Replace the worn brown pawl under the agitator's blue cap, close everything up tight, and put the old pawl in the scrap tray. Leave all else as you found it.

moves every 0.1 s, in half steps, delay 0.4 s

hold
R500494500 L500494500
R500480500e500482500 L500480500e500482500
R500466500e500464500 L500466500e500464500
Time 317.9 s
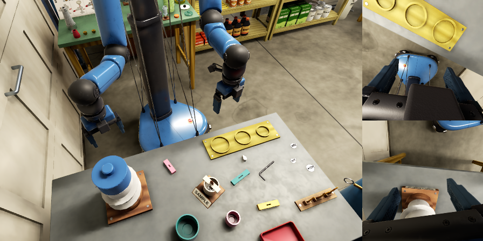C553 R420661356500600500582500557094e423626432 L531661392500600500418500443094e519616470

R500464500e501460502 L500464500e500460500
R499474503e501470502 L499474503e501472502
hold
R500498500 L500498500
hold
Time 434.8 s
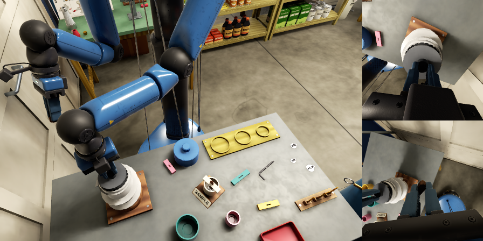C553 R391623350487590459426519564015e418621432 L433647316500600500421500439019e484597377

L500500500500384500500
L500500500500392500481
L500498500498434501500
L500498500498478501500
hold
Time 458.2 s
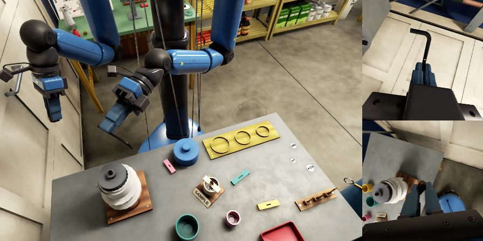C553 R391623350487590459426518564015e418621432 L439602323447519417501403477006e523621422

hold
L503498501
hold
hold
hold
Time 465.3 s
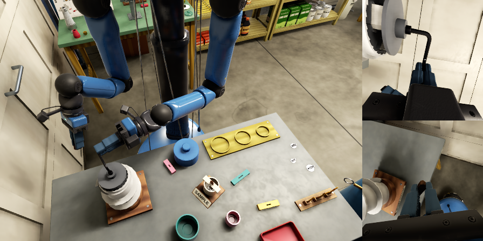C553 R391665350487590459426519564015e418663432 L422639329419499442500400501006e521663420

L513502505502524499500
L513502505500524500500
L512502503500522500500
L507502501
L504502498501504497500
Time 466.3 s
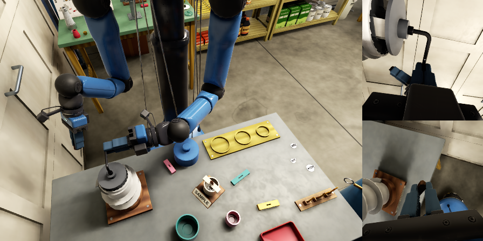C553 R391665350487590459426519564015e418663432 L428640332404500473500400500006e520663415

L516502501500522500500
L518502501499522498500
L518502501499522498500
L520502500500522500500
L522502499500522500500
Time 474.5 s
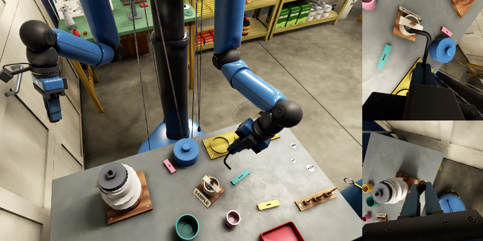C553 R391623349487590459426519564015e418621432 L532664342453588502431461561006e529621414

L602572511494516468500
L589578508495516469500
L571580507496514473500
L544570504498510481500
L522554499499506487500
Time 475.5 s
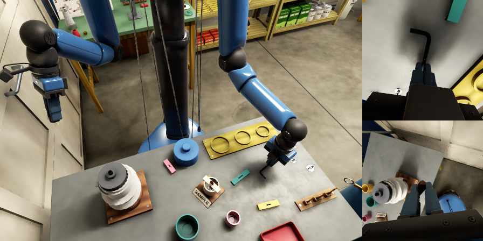C553 R391623349487590459426519564015e418621432 L576701347499600500441499580006e533620411

hold
hold
hold
hold
L497474499500502500500
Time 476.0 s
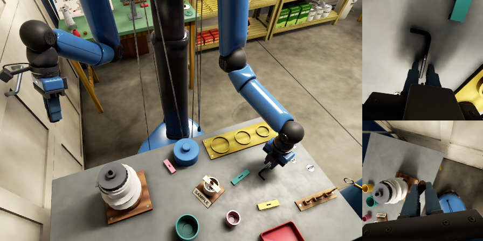C553 R391623349487590459426519564015e418621432 L576704347500600500441500581024e534620410

L491448500500508500506
L471428504500518500500
L449418508500526500511
L429416508501532502500
L414422509503536501517
L402434512502538499500
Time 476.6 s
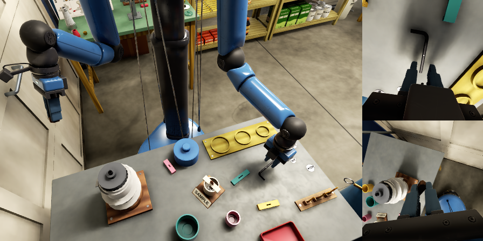C553 R391623349487590459426518564015e418621432 L574696347500600499445501583024e532620412

L396446512500538500507
L390464515501540502500
L385482517501542502506
L380498517501542502500
L380508517501540502505
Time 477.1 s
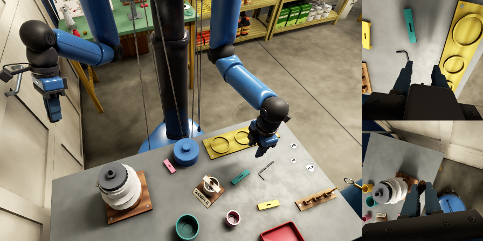C553 R391623349487590459426518564015e418621432 L552675349501600500474501597047e525621423

L383514518501540502500
L383512518499538503500
L385506517501534502500
L392502519501532502500
L412502514501526502500
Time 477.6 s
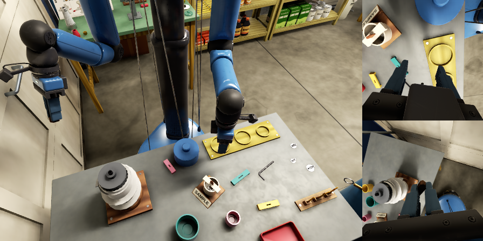C553 R391623349487590459426519564015e418621432 L520672354501600500512500599059e525621433

L436506509501516502500
L465518505501508502500
L489526501499504503500
L500516500
L501504502
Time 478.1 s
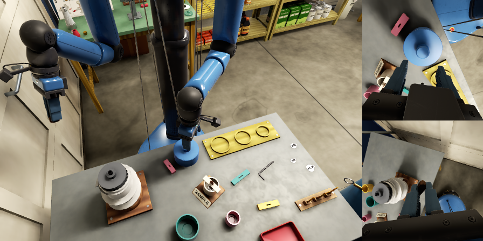C553 R391623349487590459426519564015e418621432 L493674358501600500540500592059e528621430

hold
hold
hold
hold
L500518500
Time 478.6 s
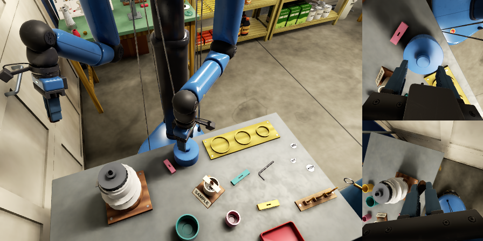C553 R391623349487590459426519564015e418621432 L490677359500600500543500590059e528621429

L501536502
L501538502
L500534500
L500530500
L500524500
L500514500
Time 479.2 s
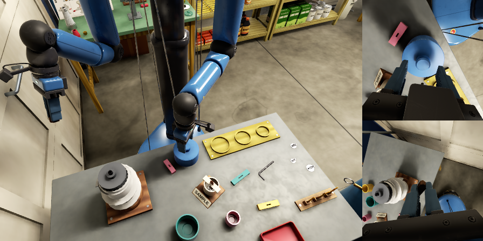C553 R391623349487590459426519564015e418621432 L490681359500600500543500590059e528621429

hold
hold
L500498500502500499460
L500498500502500499460
L500500500500500500460
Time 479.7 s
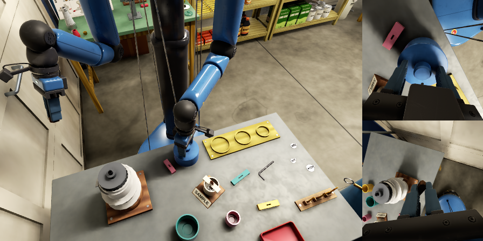C553 R391623349487590459426519564015e418621432 L490689359500600500543500590059e527621429

hold
L501500502500500500460
L500498500500500500460
hold
hold
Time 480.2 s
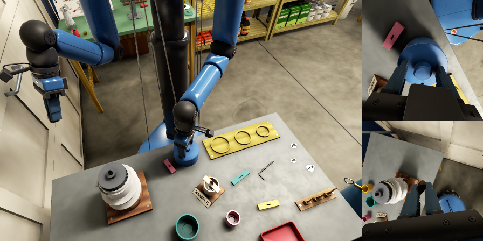C553 R391623349487590459426519564015e418621432 L490689359500600500543500590055e527621429

hold
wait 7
L500474500
L498448496
L491426480
L482414460
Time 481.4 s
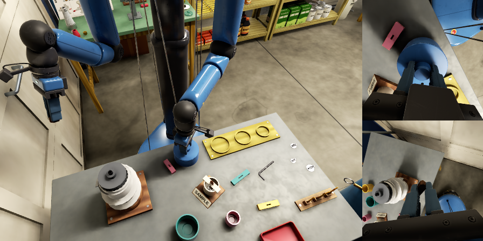C553 R391623349487590459426519564015e418621432 L490689359500600500543500590033e527621429

L473416440
L466424425
L462430416
L460436413
L457438412
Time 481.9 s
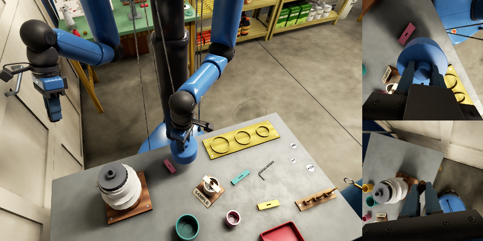C553 R391623350487590459426519564015e418621432 L487671353500600500543500590033e525621425

L456438413
L452436414
L449438418
L444438420498500501500
L438438427
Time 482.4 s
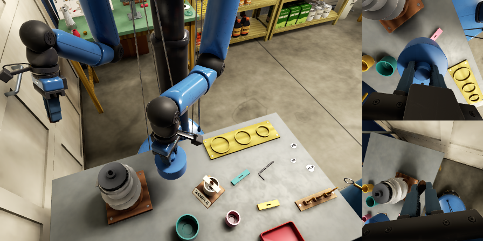C553 R391623349487590459426519564015e418621432 L476653329500600501543499590033e512617400

L427438446
L415442468
L409454502
L407468532
L419488550
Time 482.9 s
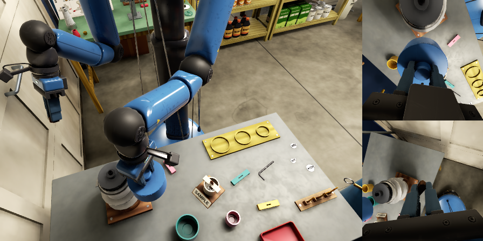C553 R391623349487590459426518564015e418621432 L460636307500600500543500590033e498603376

L438506552
L464524536
L485536516
L497544503
L500546500
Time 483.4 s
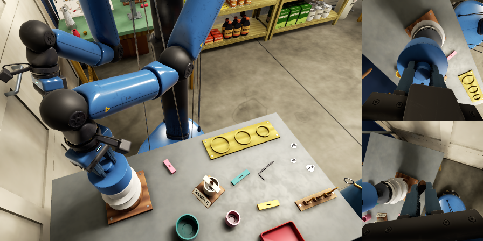C553 R391623349487590459426519564015e418621432 L436628312500600500543500590033e484593371

L502542499
L501538502
L501528502
L501518502
L500514500
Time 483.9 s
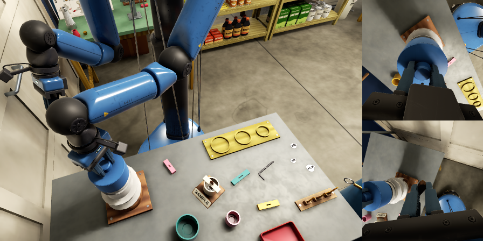C553 R391623349487590459426518564015e418621432 L433639316500600500543500590033e483595375

R500500500 L500520500
L500526500
L500532500
L500534500
L500536500
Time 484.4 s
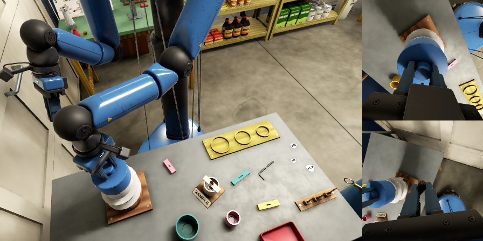C553 R391623350487590459426519564015e418621432 L433644316500600500543500590033e484596376

hold
hold
hold
L500522500
L500514500
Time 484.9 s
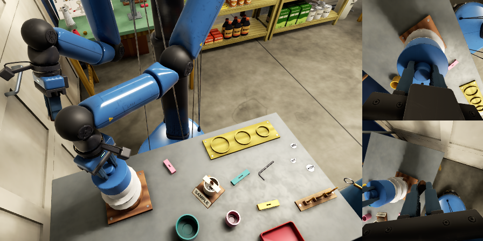C553 R392623350487590459426519564015e418621432 L433645316500600499543501590034e484596376

L500506500
L500498500
L499496498
L499494498
L499492498
hold
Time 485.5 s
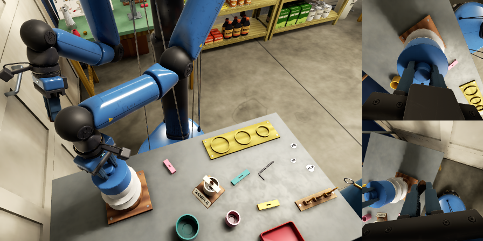C553 R391623350487590459426519564015e418621432 L433645316500600500543501590033e484597376

hold
L499494498500500500504
L499498498502500499525
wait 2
L500500500
L501502502500500500500
L501500502
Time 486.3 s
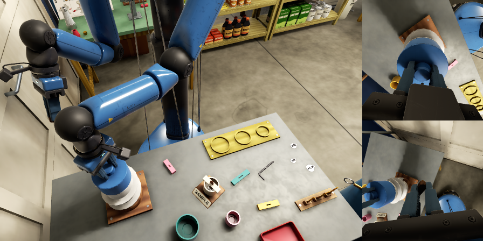C553 R391623350487590459426519564015e418621432 L433645316500600500543500590033e484597376

hold
hold
hold
hold
R524500495502492499500 L500478500
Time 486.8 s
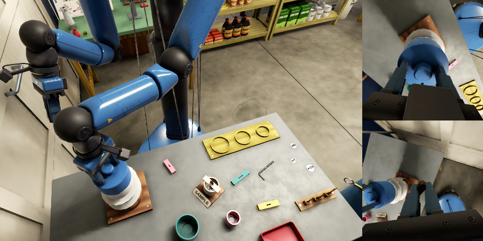C553 R391623349487590459426519564015e418621432 L433645315500600500543500590058e484596376

R550500488502482499500 L503460501
R556498488500480500500 L514462502498496501500
R550498490500482500500 L533474505496494500500
R532498494 L563486508493488499500
R513498499500496500500 L590496509489482501500
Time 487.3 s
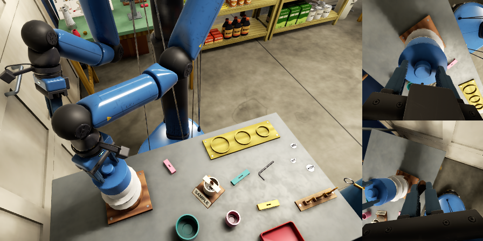C553 R393623349488591459424518563015e417621432 L433643316500600500543500590058e484596376

L605502514487480501500
L614502518485476500500
L617500521485474500500
L616496524484474503500
L614490527484472503500
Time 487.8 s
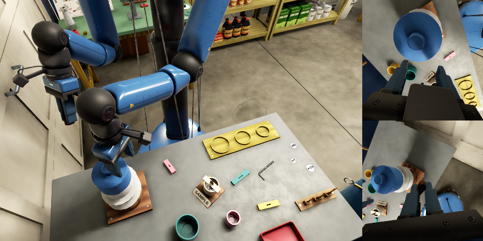C553 R404623347493591458417518552015e417621432 L449637317499600493532507594058e492604381

L612484533484472503500
L611478535485472505500
L609476536485474505500
R500500500 L609474536485474507500
L609472536485474507500
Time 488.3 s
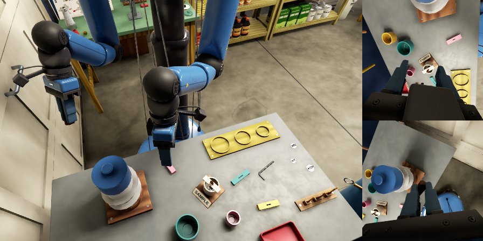C553 R404623347493591458417518552015e417621432 L478635323500598479510521597058e511616398

L605470533485478507500
L602472530487480506500
L583478524491484504500
L559484515495488502500
L534492507496494502500
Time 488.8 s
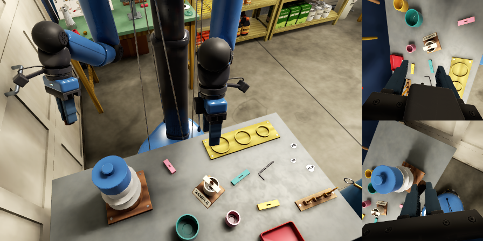C553 R404623347493591458417518552015e417621432 L511627334501593463482536591058e523621416

hold
hold
hold
hold
hold
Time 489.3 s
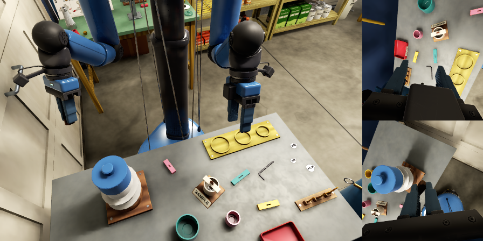C553 R404623347493591458417518552015e417621432 L528623339501590457471541586058e525621425

L500498500 B500500502
B501500507
B502499514
B503499521
B503499528
B504499536
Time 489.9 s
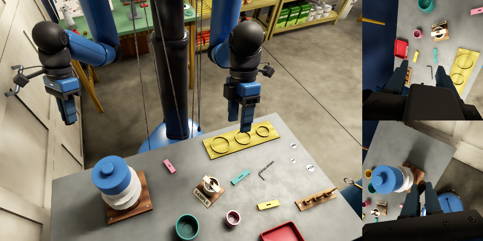C553 R404623346493591458416518552015e417621431 L528623339502590457470541586058e525621425

B505498542
B506498548
B507498554
B508498560
B508498564
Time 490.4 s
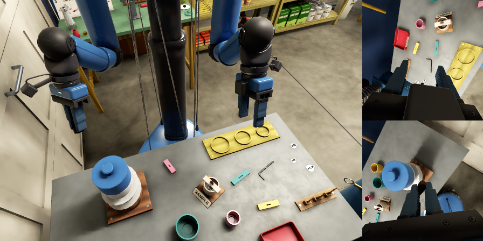C553 R413623339497591458412518544015e418621425 L537623343506590458463541583058e526621429

B509498568
B509497572
B509497575
B509497578
B510497580
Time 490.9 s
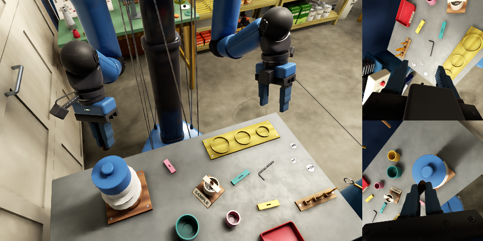C553 R439623324507591459404518522015e423621410 L559623357516590460444541572058e527621437

B510497581
B511498581
B511498581
B510497580
B509497579
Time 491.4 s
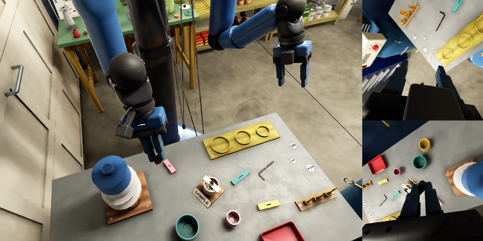C553 R476623314519591463402518492015e435621392 L580623382527590467425541552058e526621448

B509497577
B509498574
B509498570
B509497566
B508497562
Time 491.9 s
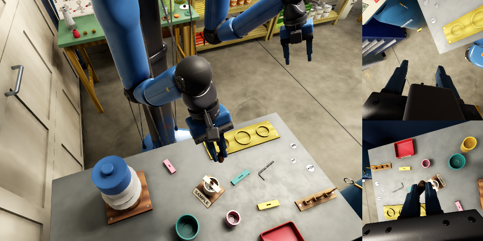C553 R516623316530591470409518462015e452621377 L594623413536590477413541526058e522621459

B507498557
B506499551
B506498545
B505498539
B504499533
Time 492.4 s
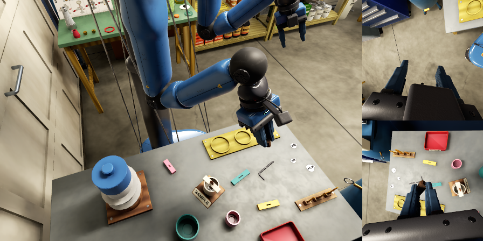C553 R547623327536591479422518440015e470621370 L597623441541590487409541503058e516621467

L499500498 B503499526
B502499518
B501499510
hold
hold
